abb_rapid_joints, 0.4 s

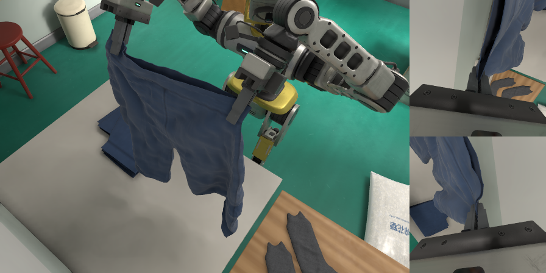R joints 154 29 -116 78 -62 78 -49, 504 -151 586, 64 9 -76, 77 1 64, 3. L joints 134 34 -84 79 -85 96 -44, 501 171 586, 64 -8 -76, -77 -1 -64, 3. Torso joints 417. Base. Camera 835 340 1052, -46 -33 -82, -60 80 2
T_ROB_R: MoveAbsJ [153.8,28.7,-116.2,77.7,-62.4,78.0,-48.7], vmax, fine, tool0;
T_ROB_R: g_MoveTo 3.2;
T_ROB_L: MoveAbsJ [134.3,34.3,-83.8,79.1,-85.1,96.0,-44.1], vmax, fine, tool0;
T_ROB_L: g_MoveTo 3.3;
Set_torso [417.4];
Set_base [0.0,0.0,0.0];

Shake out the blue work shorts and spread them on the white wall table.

T_ROB_R: MoveAbsJ [153.9,28.7,-116.2,77.8,-62.5,78.0,-48.6], vmax, fine, tool0;
T_ROB_R: g_MoveTo 0.0;
T_ROB_L: MoveAbsJ [134.3,34.4,-83.8,79.2,-85.2,95.9,-44.1], vmax, fine, tool0;
T_ROB_L: g_MoveTo 0.0;
